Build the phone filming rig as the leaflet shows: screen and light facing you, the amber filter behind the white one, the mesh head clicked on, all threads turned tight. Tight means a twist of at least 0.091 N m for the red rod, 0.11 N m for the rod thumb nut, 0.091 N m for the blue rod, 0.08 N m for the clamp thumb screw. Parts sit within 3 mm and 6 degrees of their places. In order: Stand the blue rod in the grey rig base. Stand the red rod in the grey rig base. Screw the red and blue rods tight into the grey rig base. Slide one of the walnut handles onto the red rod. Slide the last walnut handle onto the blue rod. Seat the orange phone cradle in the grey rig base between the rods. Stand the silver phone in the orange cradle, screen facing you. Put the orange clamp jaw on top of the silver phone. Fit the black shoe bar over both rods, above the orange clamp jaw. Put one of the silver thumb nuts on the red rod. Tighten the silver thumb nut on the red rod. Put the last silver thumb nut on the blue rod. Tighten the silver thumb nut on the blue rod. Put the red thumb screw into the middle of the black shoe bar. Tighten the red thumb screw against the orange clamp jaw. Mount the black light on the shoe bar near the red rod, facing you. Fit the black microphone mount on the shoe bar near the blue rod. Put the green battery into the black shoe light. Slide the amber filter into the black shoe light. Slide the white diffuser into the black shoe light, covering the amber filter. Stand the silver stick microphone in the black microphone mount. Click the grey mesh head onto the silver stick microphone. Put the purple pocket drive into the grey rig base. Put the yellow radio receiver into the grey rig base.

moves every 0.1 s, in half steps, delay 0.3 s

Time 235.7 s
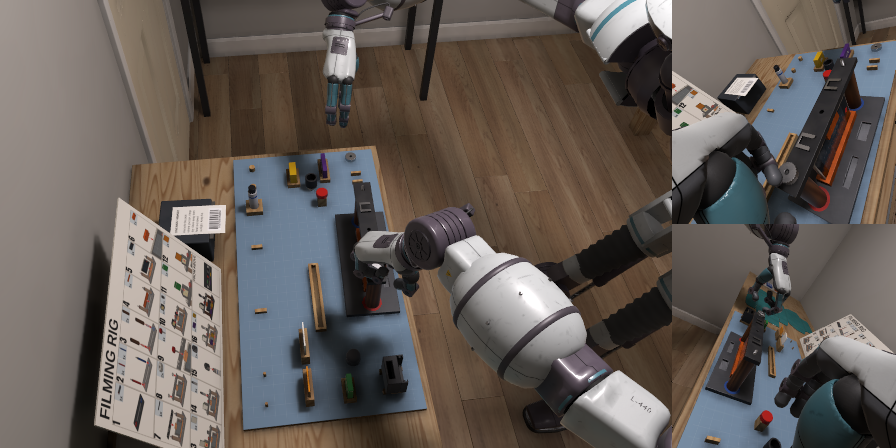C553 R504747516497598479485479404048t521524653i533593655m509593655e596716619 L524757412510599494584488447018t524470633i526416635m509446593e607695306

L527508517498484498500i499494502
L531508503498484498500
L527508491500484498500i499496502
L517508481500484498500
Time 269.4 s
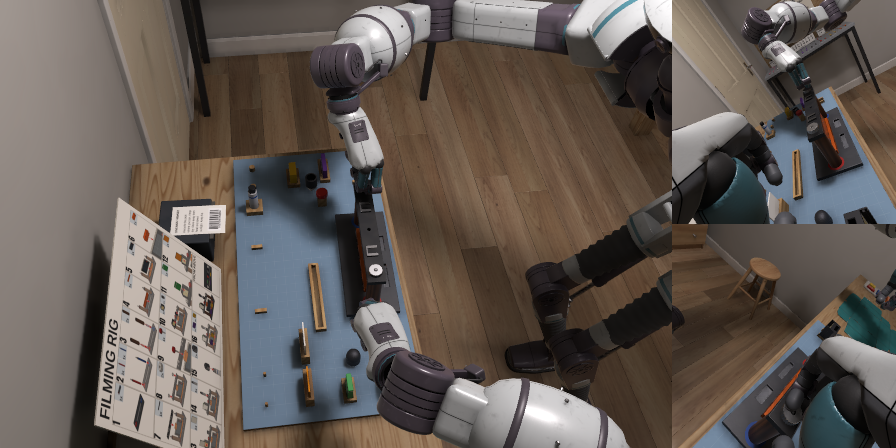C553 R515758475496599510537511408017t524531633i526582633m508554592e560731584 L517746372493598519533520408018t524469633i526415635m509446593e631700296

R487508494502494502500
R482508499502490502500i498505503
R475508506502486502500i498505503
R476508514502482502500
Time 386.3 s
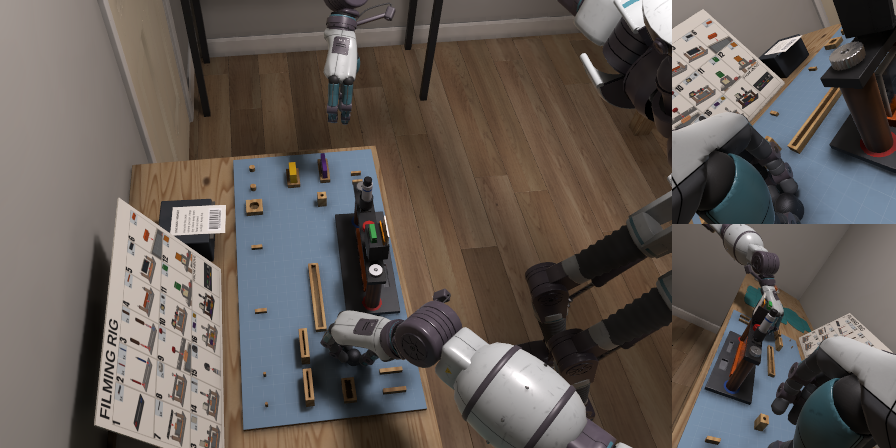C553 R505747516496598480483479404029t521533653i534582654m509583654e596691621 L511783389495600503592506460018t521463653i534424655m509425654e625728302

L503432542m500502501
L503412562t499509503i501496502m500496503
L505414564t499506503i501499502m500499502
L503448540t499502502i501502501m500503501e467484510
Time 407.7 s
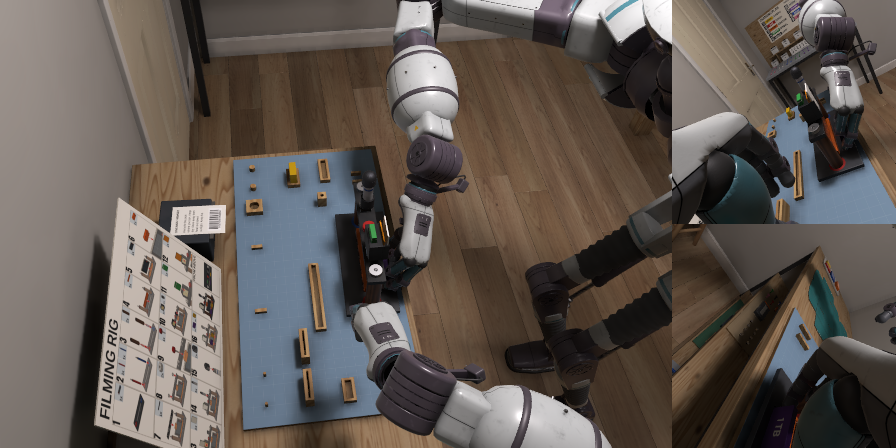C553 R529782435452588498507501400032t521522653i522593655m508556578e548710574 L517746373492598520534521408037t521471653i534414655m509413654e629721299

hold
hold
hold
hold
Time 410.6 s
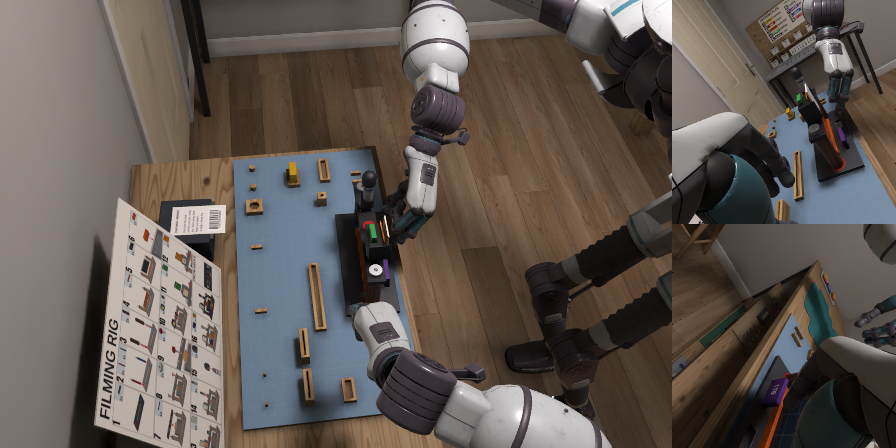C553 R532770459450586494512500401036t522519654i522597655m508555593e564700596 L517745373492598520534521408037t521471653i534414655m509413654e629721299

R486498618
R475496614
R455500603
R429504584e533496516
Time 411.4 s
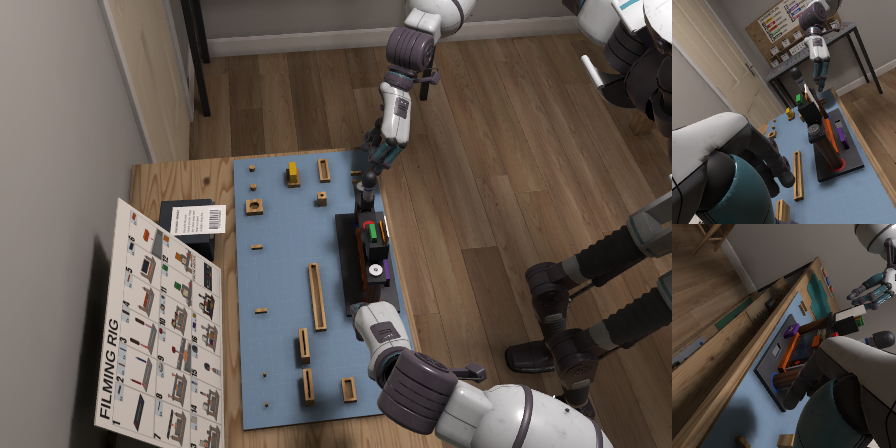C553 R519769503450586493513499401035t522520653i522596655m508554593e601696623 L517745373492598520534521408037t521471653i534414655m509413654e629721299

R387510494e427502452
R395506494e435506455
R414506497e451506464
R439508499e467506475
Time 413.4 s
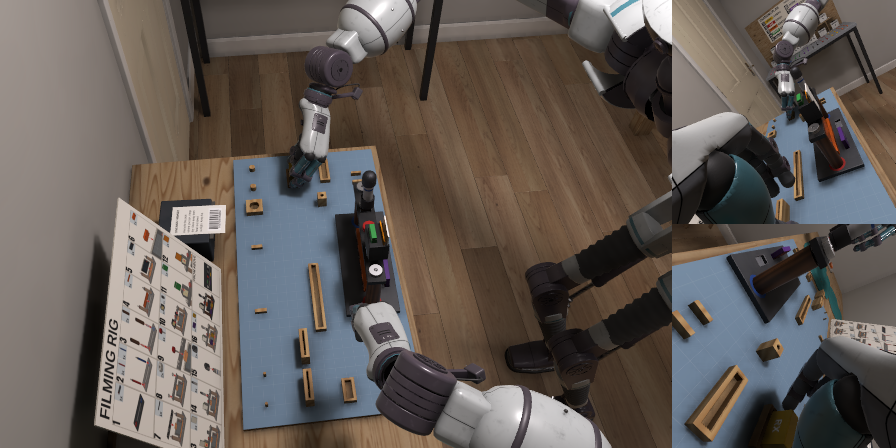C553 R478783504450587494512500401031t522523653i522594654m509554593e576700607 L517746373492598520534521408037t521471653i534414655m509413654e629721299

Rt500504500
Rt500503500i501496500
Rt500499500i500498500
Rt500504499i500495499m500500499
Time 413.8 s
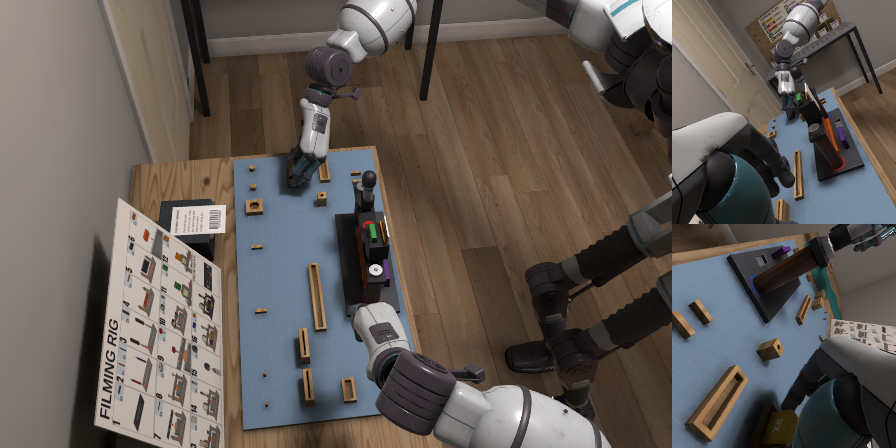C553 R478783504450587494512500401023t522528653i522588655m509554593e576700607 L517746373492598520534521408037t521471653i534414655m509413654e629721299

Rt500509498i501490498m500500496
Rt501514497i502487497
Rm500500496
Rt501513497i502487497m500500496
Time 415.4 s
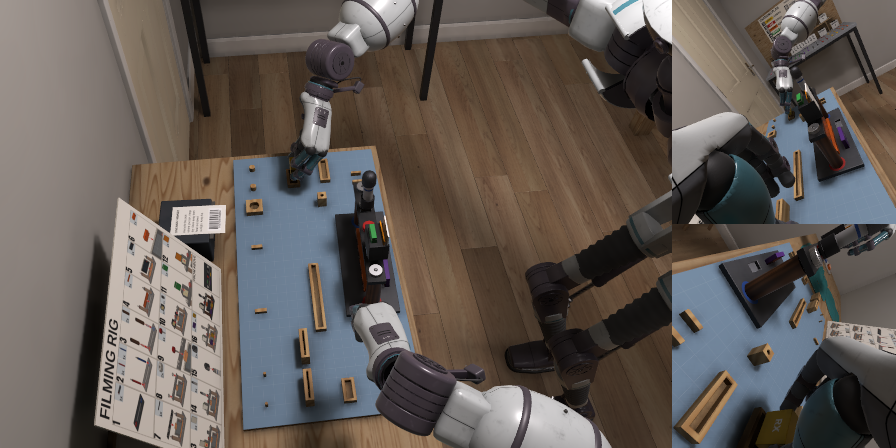C553 R480778504450587494512500401020t522530653i523585654m509555579e576698608 L517746373493598520534521408037t521471653i534414655m509413654e629721299

R621490505500502498500
R617492498500502498500
R610492479
R601496454500502498500
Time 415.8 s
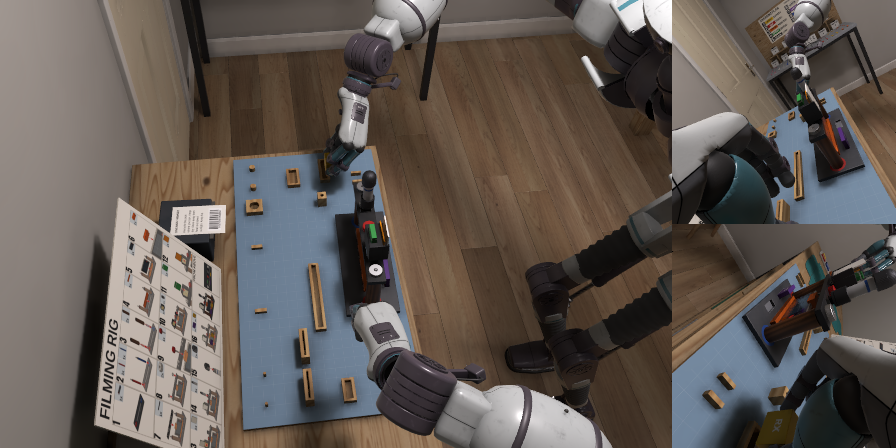C553 R502775505450586495511500401020t522530653i523585654m509556579e589695617 L517746373492598520534521408037t521471653i534414655m509413654e629721299

R571500420e469500485
R542504395e424500459
R520506381e398504439
R509510381e391508426
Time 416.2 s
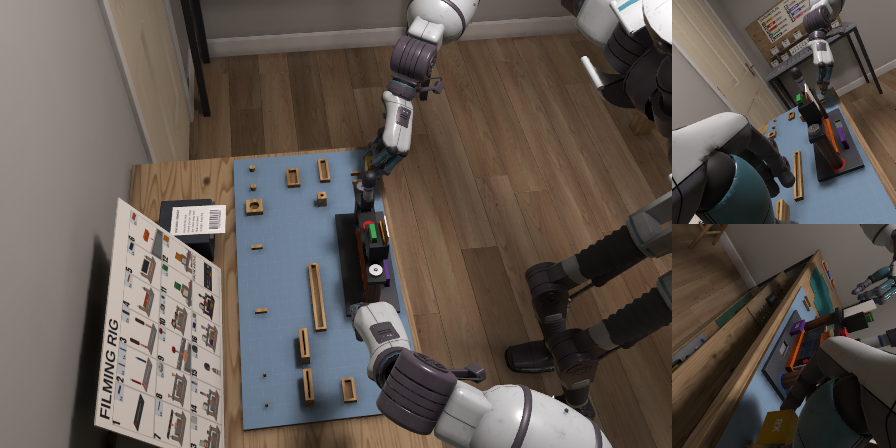C553 R525774499450586496509500400020t522530653i523585654m509556579e600697623 L517745373492598520534521408037t521471653i534414655m509413654e629721299

R503508382
R501512388
R496512407
R494514432
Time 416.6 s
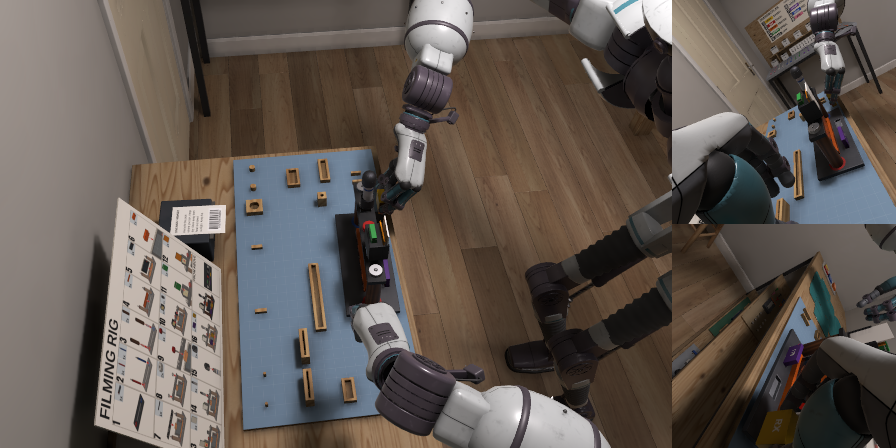C553 R529775474451587496509501400020t522530653i523585654m509556579e580697611 L517746373493598520534521408037t521471653i534414655m509413654e629721299

R496510464
hold
hold
hold
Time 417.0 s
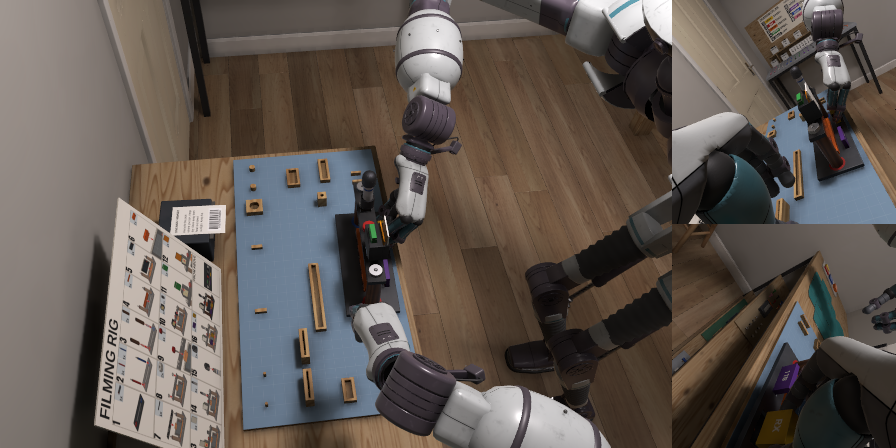C553 R528778456451587496509500400020t522530653i523585654m509556579e563702595 L517746373493598520534521408037t521471653i534414655m509413654e629721299

hold
R498502500
hold
R498502500
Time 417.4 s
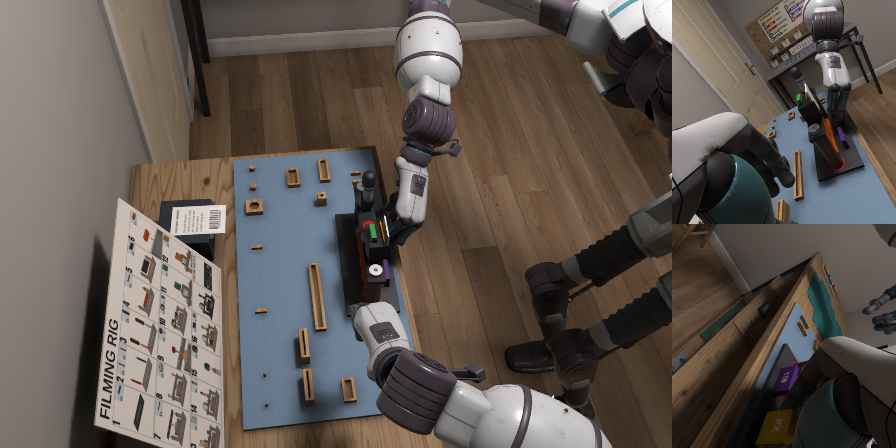C553 R528778456450587495509500400020t522530653i523585654m509556579e562703594 L517746373492598520534521408037t521471653i534414655m509413654e629721299

hold
hold
hold
R500502500500502502500
R502506502501502504500
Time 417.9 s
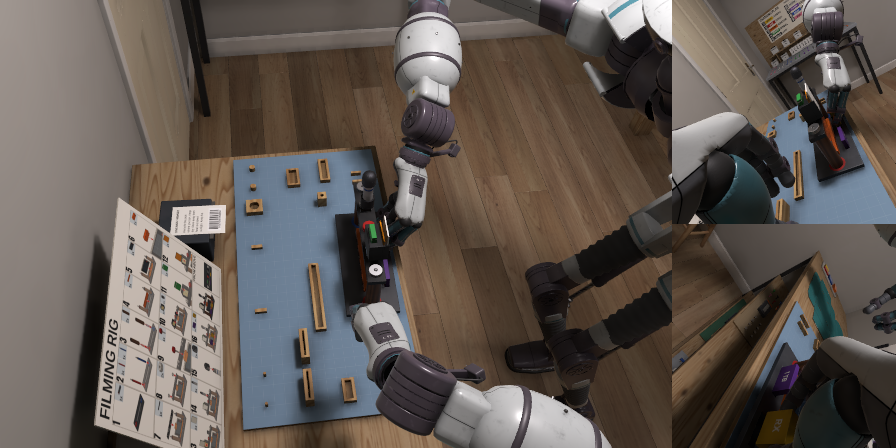C553 R528779456450587495509500400020t522530653i523585654m509556579e562703594 L517746373492598520534521408037t521471653i534414655m509413654e629721299

R502510502501502504500
R500510500e497500496
R500510500e497498494
R500510500e500504498
R500510500
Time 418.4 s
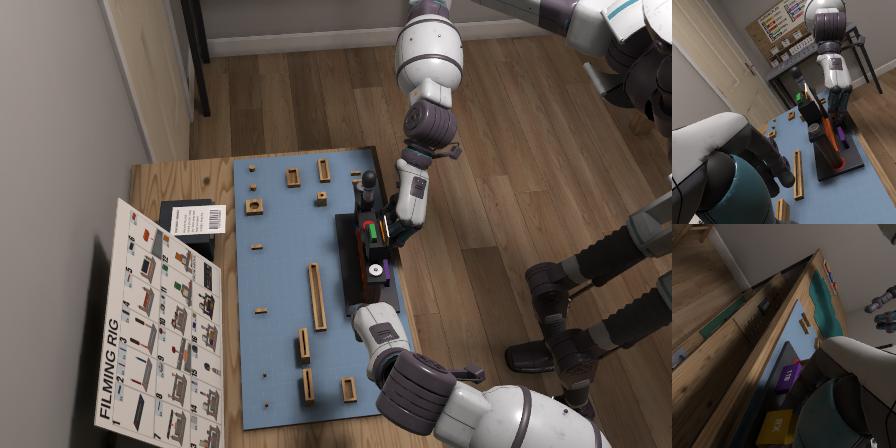C553 R528780456449586496508501400020t522530653i523585654m509556579e562705594 L517746373492598520534521408037t521471653i534414655m509413654e629721299

R500510500
R500508500
hold
R500500500
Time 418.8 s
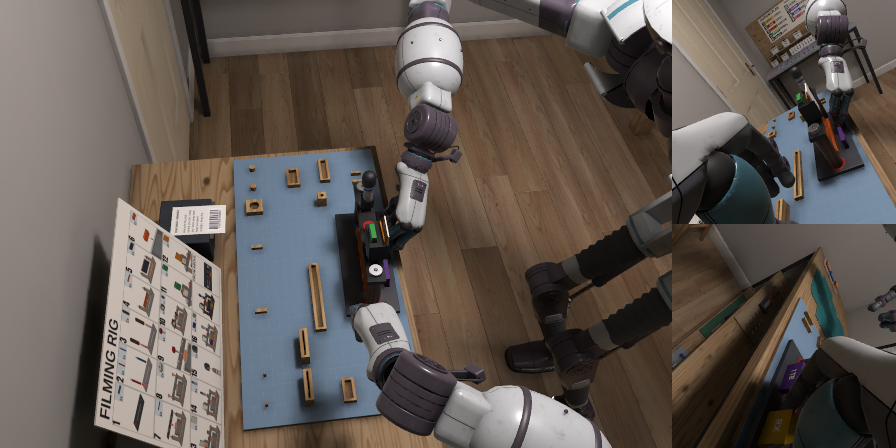C553 R528782456448586497508501400020t521530653i523585654m509556579e562706594 L517746373492598520534521408037t521471653i534414655m509413654e629721299

hold
hold
hold
hold
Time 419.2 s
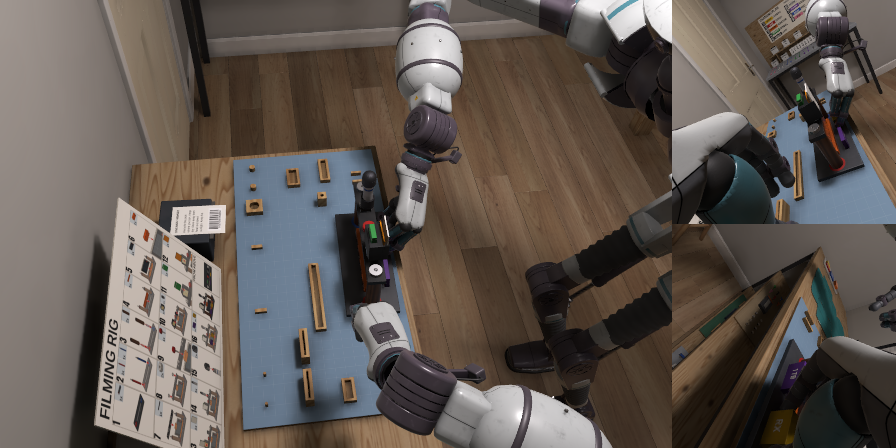C553 R528782456448586496508500400020t521530653i523585654m509556579e562706594 L517746373492598520534521408037t521471653i534414655m509413654e629721299

hold
Rt501508499i501492499
R500500500t500501500i500499500
Rt500499500i500501500
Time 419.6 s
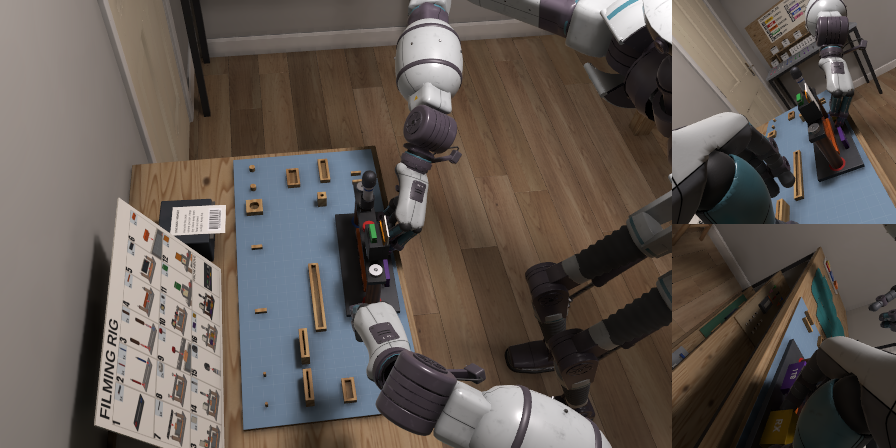C553 R528782456448586496508500400020t521530653i523585654m509556579e562706594 L517746373492598520534521408037t521471653i534414655m509413654e629721299

hold
Rt500499500i500501500
hold
Rt500496500i499504500
Rt500495500i499505500m500499506
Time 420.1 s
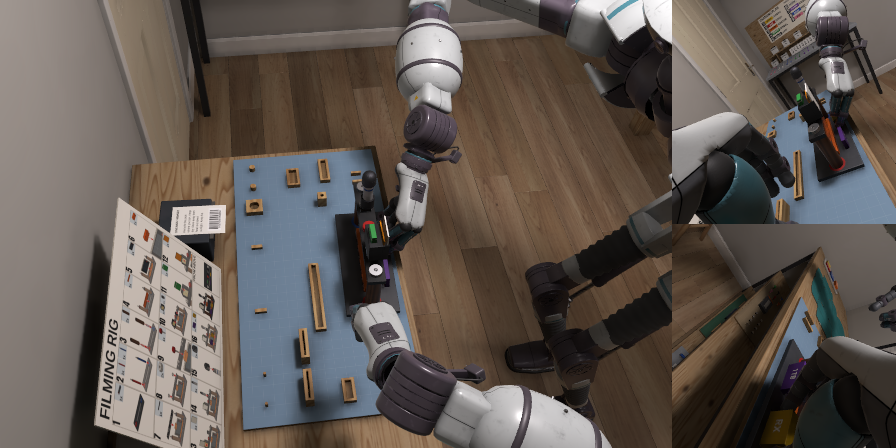C553 R528782456449586496508501400024t521528653i522587655m509556579e562706594 L517746373492598520534521408037t521471653i534414655m509413654e629721299

Rm500500507
Rm500500507
Ri500501500m500500507
Rm500499506
Rm500499505
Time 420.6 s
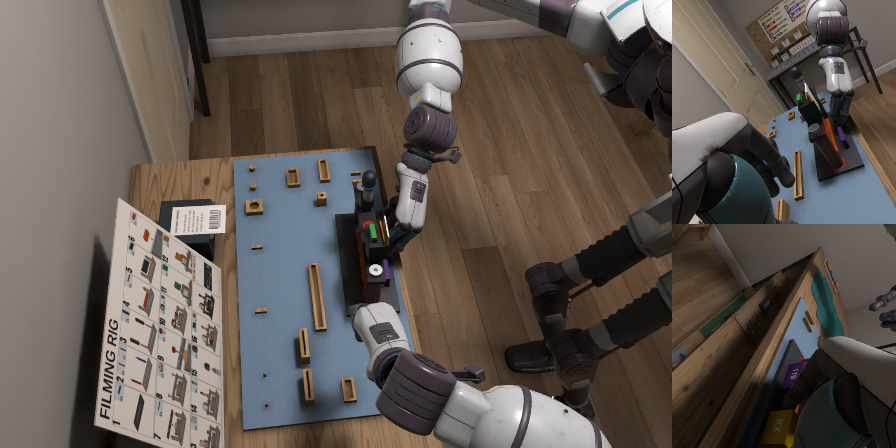C553 R528782456449586496508501400030t521523653i522592655m509556585e562706594 L517746373492598520534521408037t521471653i534414655m509413654e629721299

Rm500500502
Rm500500501
R500498500m500500501
R500488500
R500462502
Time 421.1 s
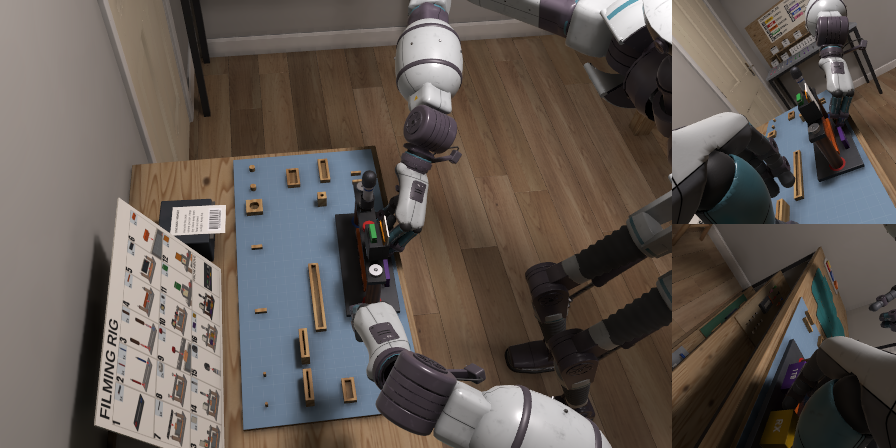C553 R528782456448586496508501400031t521523653i522593655m509555592e562706594 L517746373492598520534521408037t521471653i534414655m509413654e629721299

R500444512501504492500
R502446534501512473500
R502462557500520455500
R501476575498524445500
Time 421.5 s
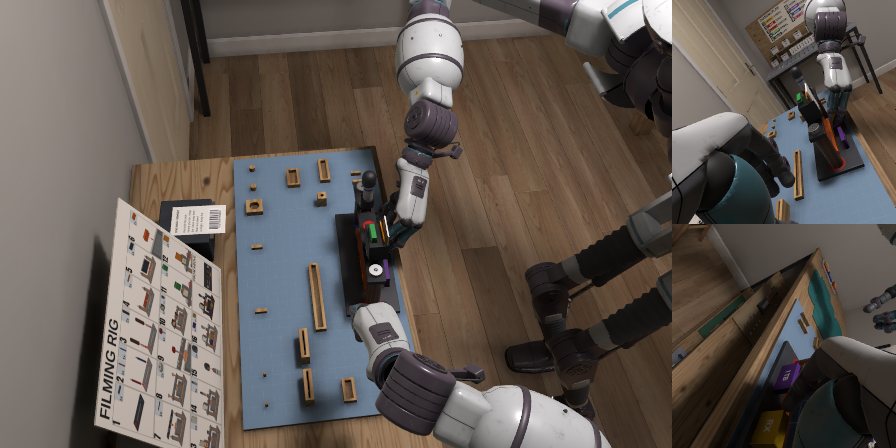C553 R528777456449586497507500400030t521523653i522593655m509554593e562704594 L517746373493598520534521408037t521471653i534414655m509413654e629721299

R500482589496526444500e554472551
R500480602496522452500e568484561
R499474608496516464500t501498500i500502500e576496562
R499470610498508480500t501494500i500506500e582500563
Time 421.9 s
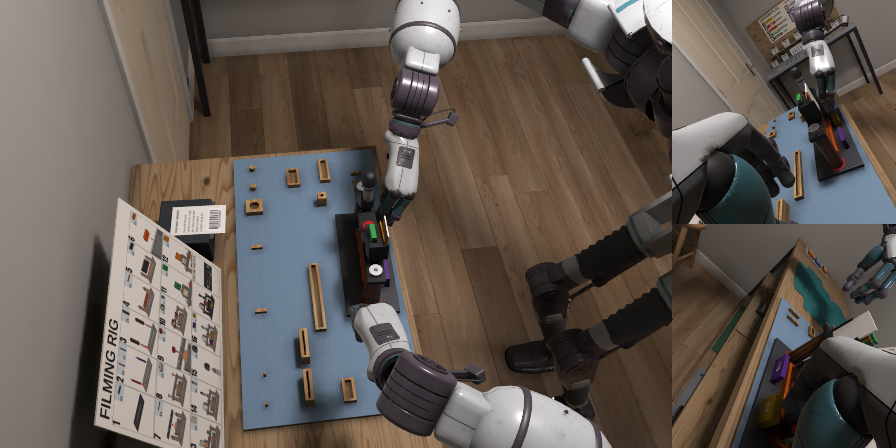C553 R530770469478597501493500400031t521523653i522593655m509554593e568694601 L517746373492598520534521408037t521471653i534414655m509413654e629721299

R499464610t500491500i499509500e585500558
R499460608501500496500t500490500i500510500e584504552
R496452604e581498547
R497452598t500496500
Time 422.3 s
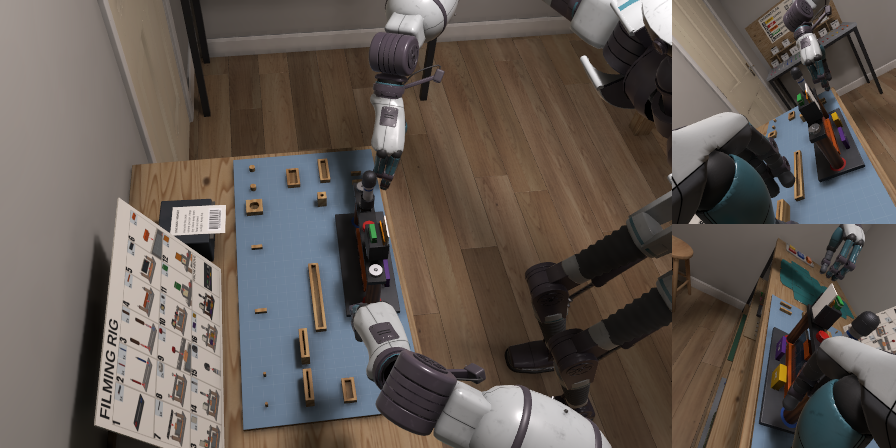C553 R530765491498600500484499401036t522519653i522597655m509555593e584693614 L517746373492598520534521408037t521471653i534414655m509413654e629721298

R495452588
R496462572
R497474551
R496488525
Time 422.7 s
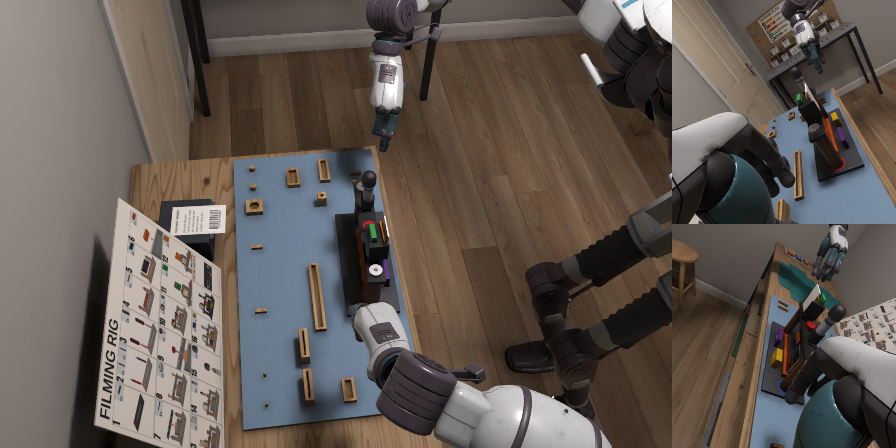C553 R530754512499600499484499401048t521511653i522605655m509555593e602693624 L517746373492598520534521408037t521471653i534414655m509413654e629721299

R497496507
hold
R500500500
hold
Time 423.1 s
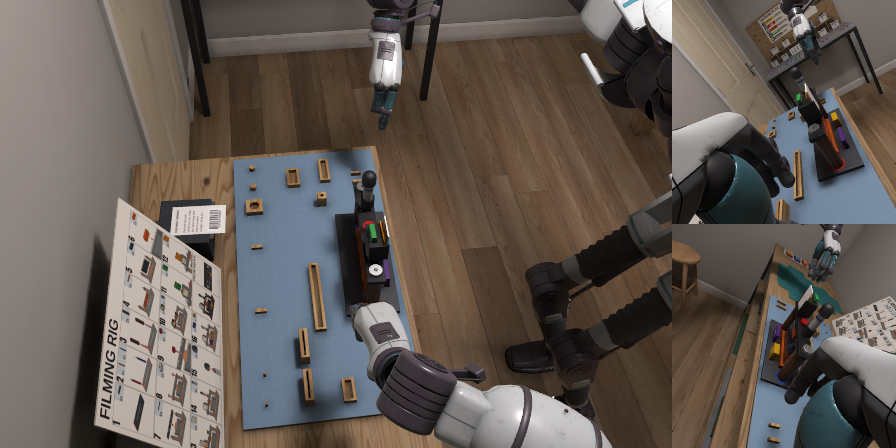C553 R530750521499600499484499401049t521511653i522605655m509555593e610694627 L517746373492598520534521408037t521471653i534414655m509413654e629721299

hold
R502498502
hold
hold
hold
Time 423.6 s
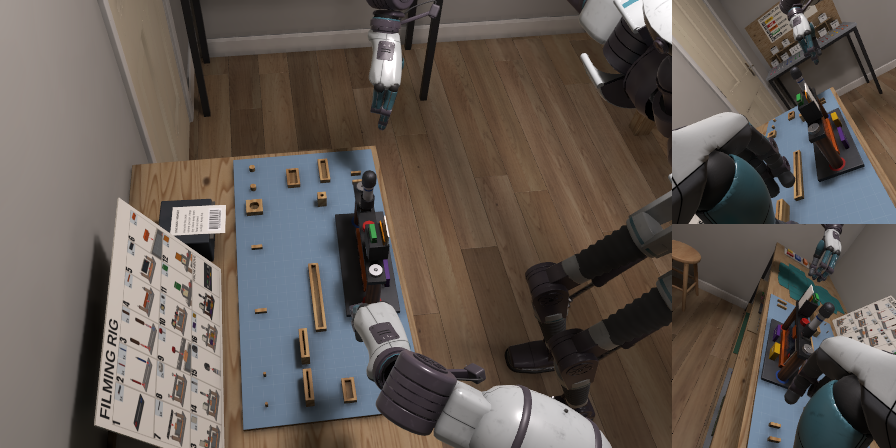C553 R530750521500600500484500401049t521511653i522605655m509555593e609694627 L517746373492598520534521408037t521471653i534414655m509413654e629721299

R506502464502496512500t500503500i500498500
R512504429502490524500t500506500i500496500
R514504398504484532500e454488482
R516506385503482538500t500505500i499496500e444484473
R519506379501480542500t500504500i499495500
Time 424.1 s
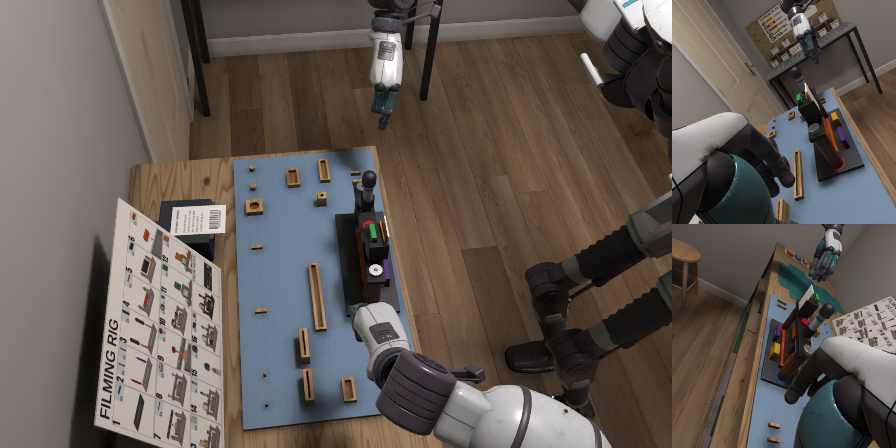C553 R530750519497600500485500401048t521511653i522604655m509555593e609694627 L517746373492598520534521408037t521471653i534414655m509413654e629721299

R519508379501480540500t500504500i500495500
R514508386498484537500t500503500i500495500
R508508395497486531500t500503500i501494500e425496454
R503508414496488523500t500504500i501494500e435494455
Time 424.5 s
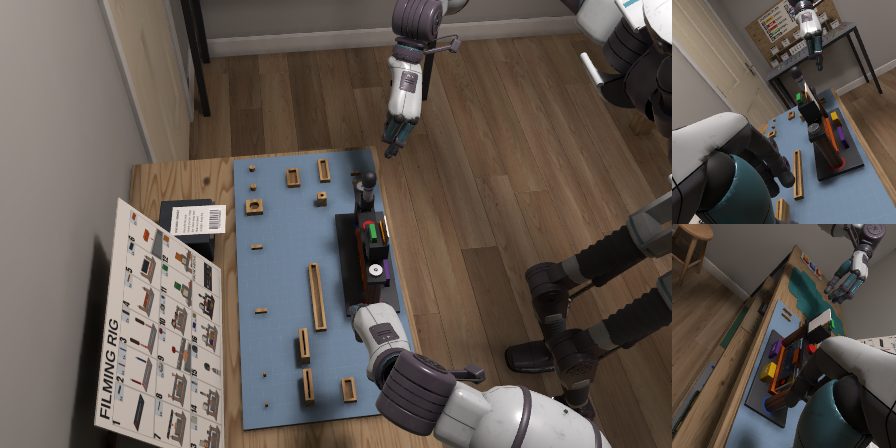C553 R532751496471596501497501400039t521518653i521599655m509555593e598691622 L517746373493598520534521408037t521471653i534414655m509413654e629721299

R496504432497492515500t500504500i501494500e444500457
R490506443497496509500t500504500i500494500e450506460 Le500502500
R485504448t500504500i500494500
R481504451498498502500t500504500i500494500
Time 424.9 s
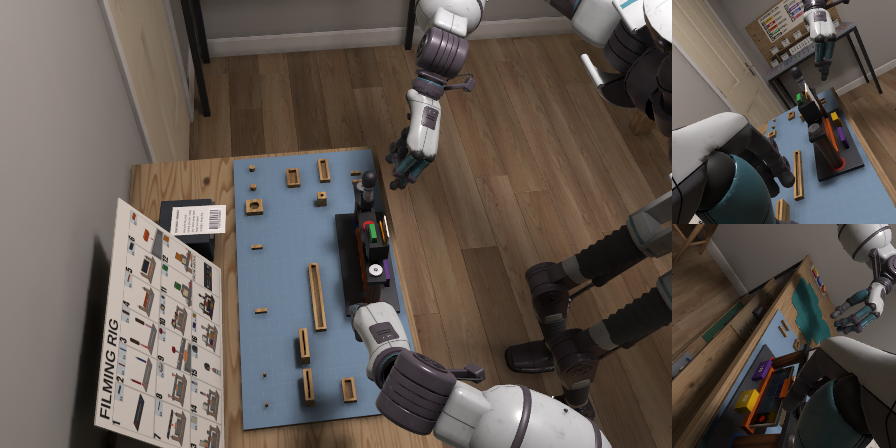C553 R533752475451587497507501400032t521521653i522592655m509555593e581690611 L517746373492598520534521408037t521471653i534414655m509413654e629721299

R484510454t500505500i501494500
R489502470t500505500i501494500
Rt500505500i501494500
Rt500505500i500494500
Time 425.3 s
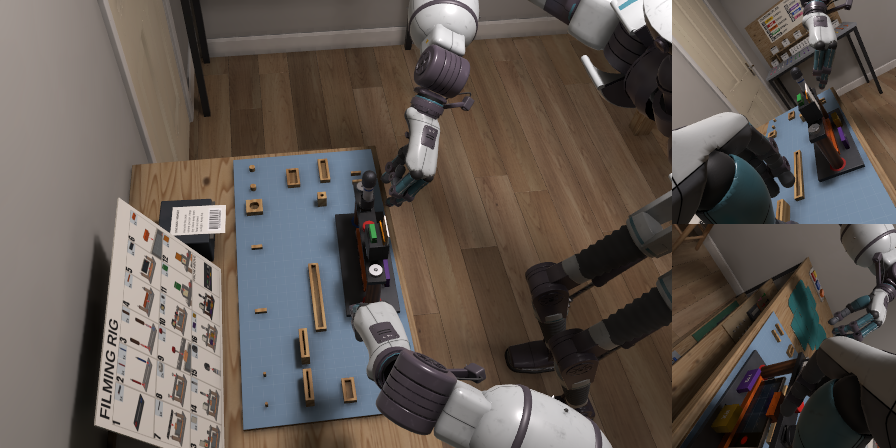C553 R530753463448585496509500400023t521526653i522585655m509555593e571690603 L517746373493598520534521408037t521471653i534414655m509413654e629721299

Rt500505500i500494500
Rt500505500i501494500
Rt500505500i501494500
Rt500505500i501494500
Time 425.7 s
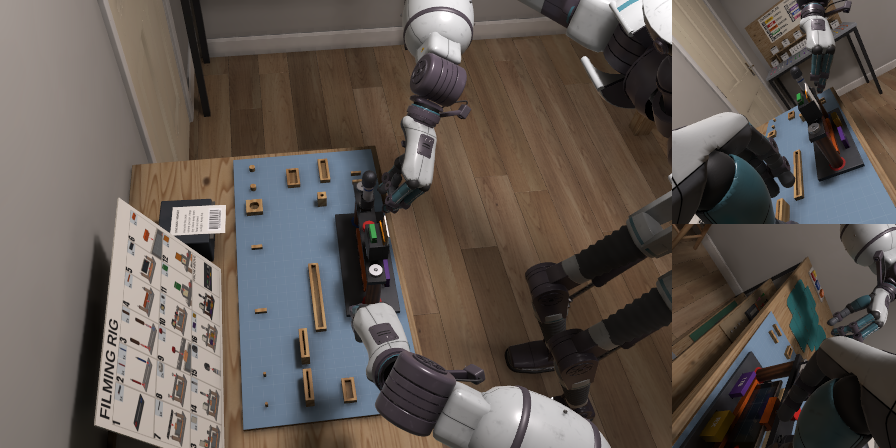C553 R528753459448585495509500400014t521532653i523578655m509555593e567691599 L517746373493598520534521408037t521471653i534414655m509413654e629721299

Rt500506500i501494500
Rt500506500i501494500
Rt500506500
Rt500506500
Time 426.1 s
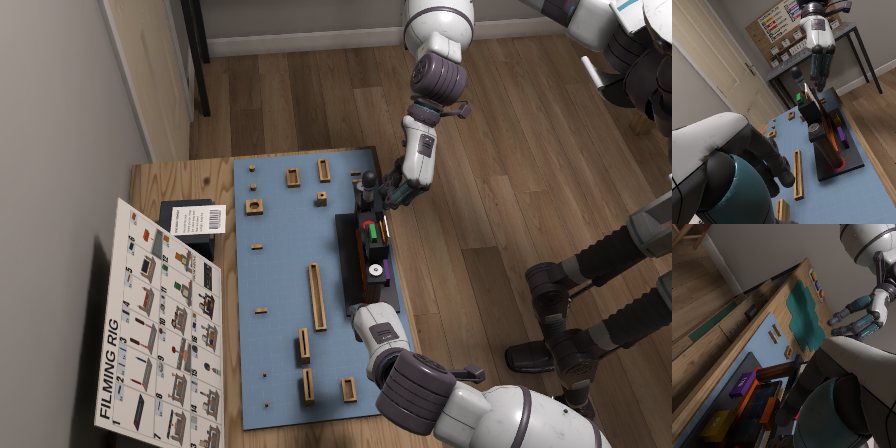C553 R528753459448585495509500400004t521538654i524571655m509555593e567691599 L517746373492598520534521408037t521471653i534414655m509413654e629721299

R496500501t500506500i500499500
R492500499t500506500
R490500500t500503499i500497499
R491502497500500502500t500503499i500498499m500500499
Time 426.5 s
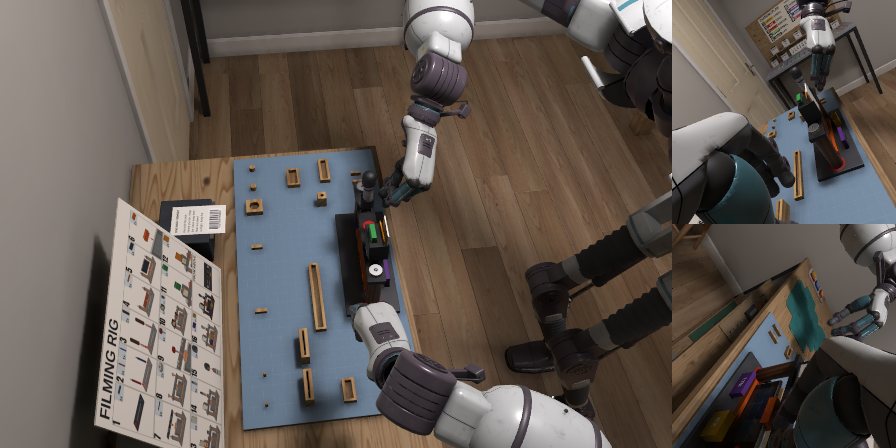C553 R528753460448585495509500400000t522545654i525565655m509555593e567691599 L517746373492598520534521408037t521471653i534414655m509413654e629721299

R491502497
R492500499
R494498499
R496500499t500503499i500502501
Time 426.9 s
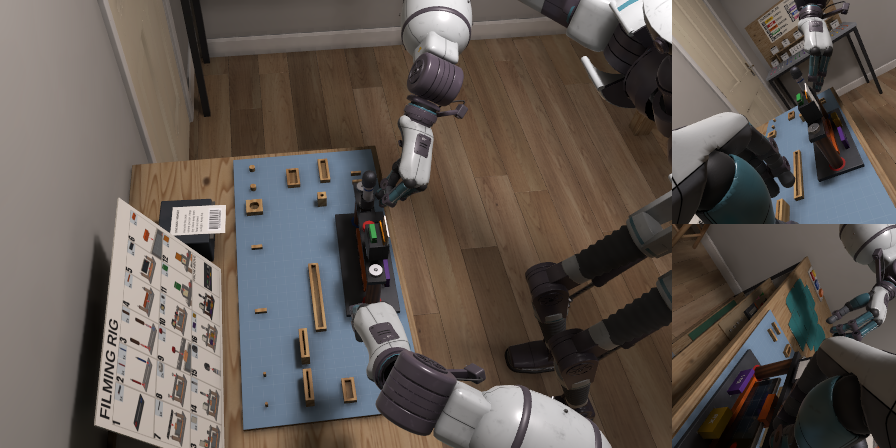C553 R526753459448585495509500400000t521547654i525563655m509555593e567691599 L517746373492598520534521408037t521471653i534414655m509413654e629721299

R496500499
R496500501
R496500501t500504499i500499500
R496500501t500505499i500498499m500500498
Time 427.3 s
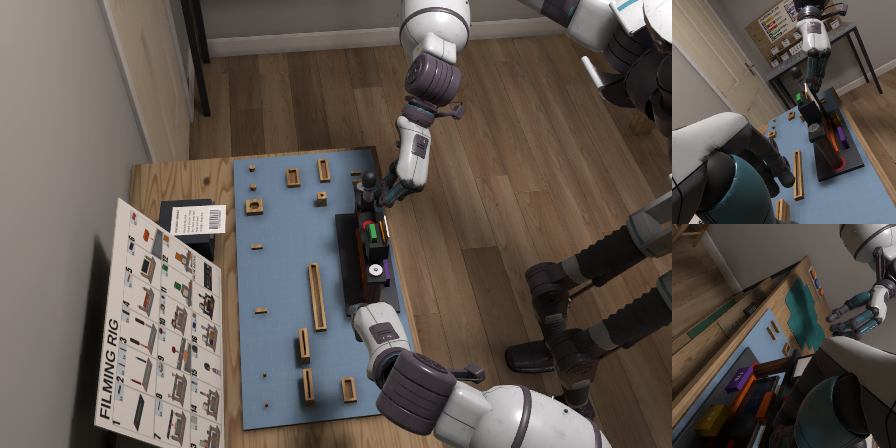C553 R525753459447585495509500400000t521547654i525563655m509555592e566691599 L517746373492598520534521408037t521471653i534414655m509413654e629721299

Rm500500497
R498500498i500497499m500500496
R496500499i501496499m500500497
R496500499i501496499m500500497
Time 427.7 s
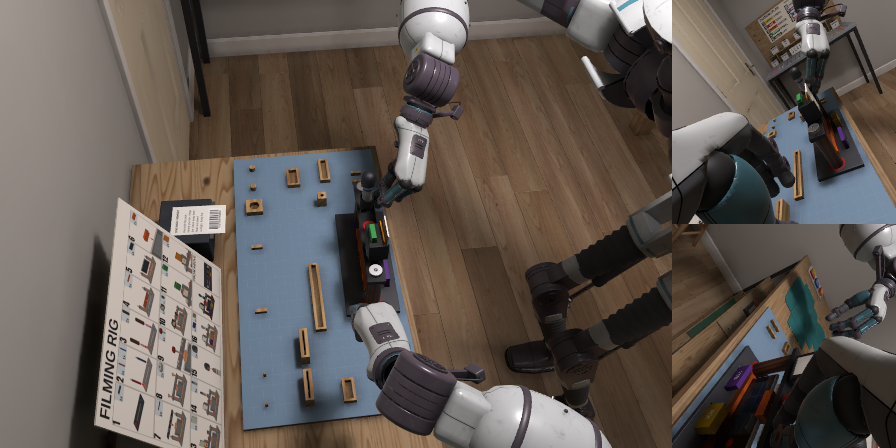C553 R524753459447585495509500400000t521548654i525565655m509555592e566691599 L517746373492598520534521408037t521471653i534414655m509413654e629721299

R496500499
hold
Rm500500499
R498500500t500504498
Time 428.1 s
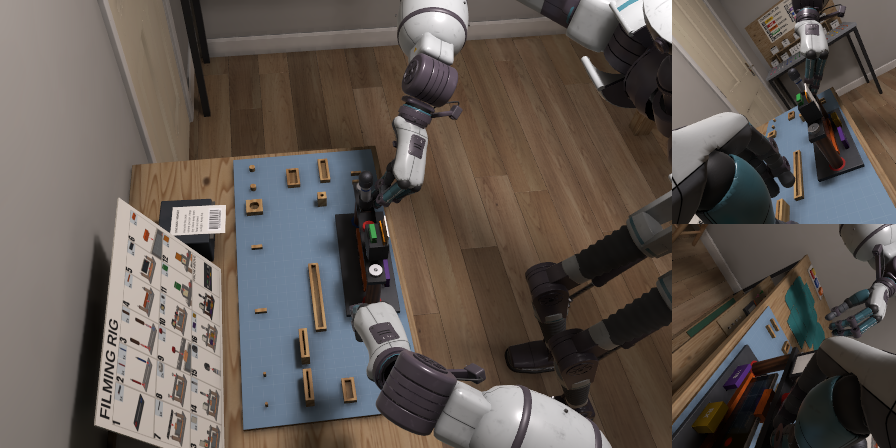C553 R524753459447585495509500400000t521549654i525565655m509555587e566691598 L517746373492598520534521408037t521471653i534414655m509413654e629721299

hold
hold
R502500500t500503499
R508500501t500507498i501494498
R514500502t500510497i501490497m500500497e502496502
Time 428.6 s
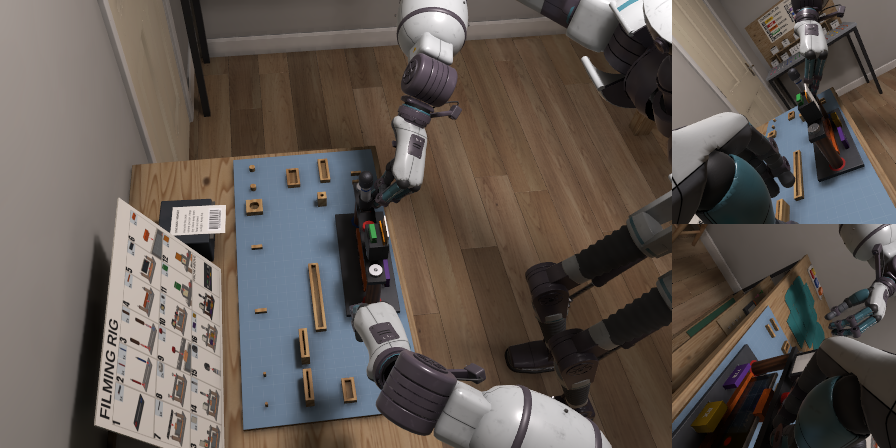C553 R523753459447585495509500400000t522549653i525565655m509555586e566691598 L517746373492598520534521408037t521471653i534414655m509413654e629721299

R521500502m500500496e505494503 Le500500500
R525500502
R525498502m500500497
R519506503t501509498i501493498m500501498
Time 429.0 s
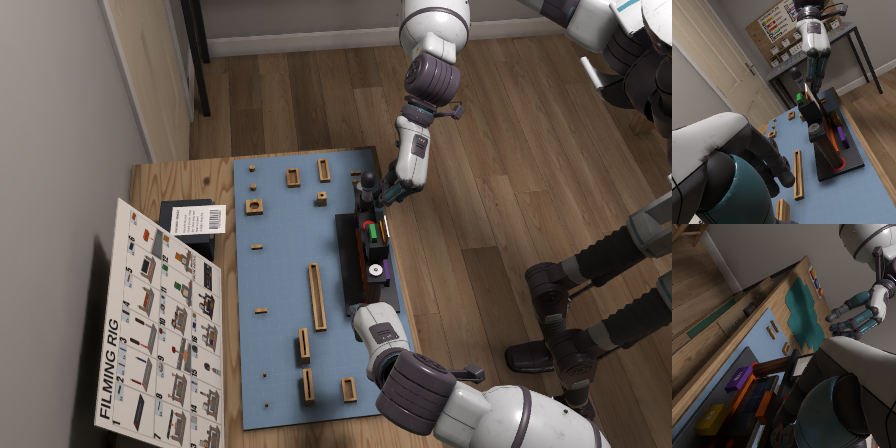C553 R525753459447585495509500400000t521550653i525565655m509555584e567691599 L517746373493598520534521408037t521471653i534414655m509413654e629722299

hold
Rt501505499i501497499
Rt500501499i500501500m500499504
Rt500500499i500502500m500499507
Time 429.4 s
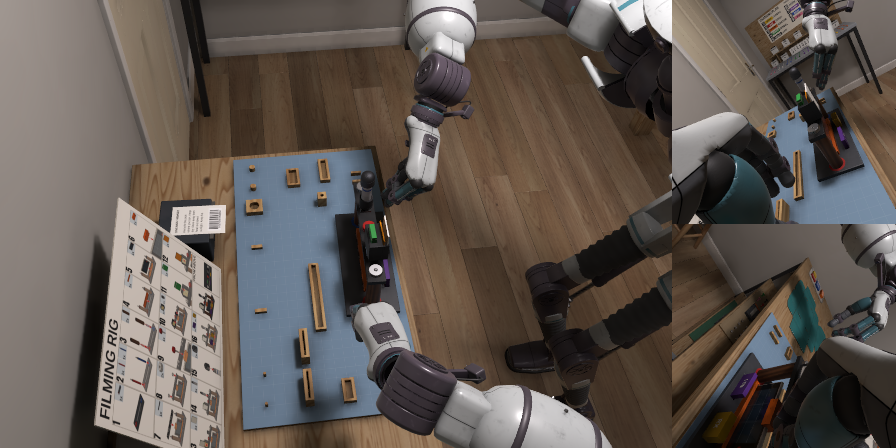C553 R530753460447585495509500400000t521549653i525564655m509555580e568691600 L517746373492598520534521408037t521471653i534414655m509413654e629721299

Rm500499509
Rt501503499i500501500
Rt501505499i500501500
Ri500501500
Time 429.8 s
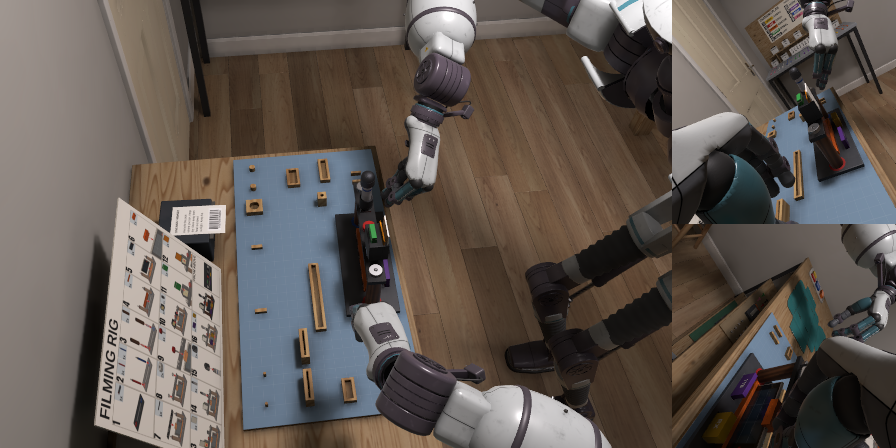C553 R530753460447585495509500400000t520547653i525563655m509554585e568691600 L517746373492598520534521408037t521471653i534414655m509413654e629721299

hold
Rt500504499i500502501
Rt500503499
hold
Rt500504499i500500499
Ri501499499m500500499
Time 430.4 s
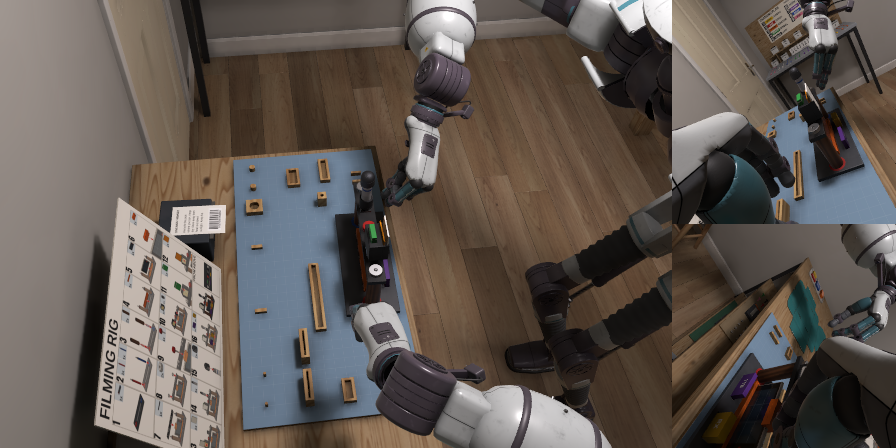C553 R530753460447585495509500400000t521547653i526563655m509554590e568691600 L517746373492598520534521408037t521471653i534414655m509413654e629721299

R505498519t501502499i500501500
R515494548t501500499i499507501m500500501
R518490580499500496500t500499499i498511502m500500503
R518488600500504488500t500496500i499510501m500500504
